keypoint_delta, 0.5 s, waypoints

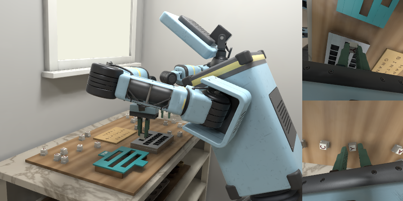R 101 401 1464, 0 100 0, -100 0 4, 26. L -13 381 1100, 0 100 0, -94 0 34, 17. Base. Camera 471, 1 21 98, 100 -5 0

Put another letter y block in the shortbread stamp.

R504510509500500498500500505 L513508510507501500497500498 B500500500
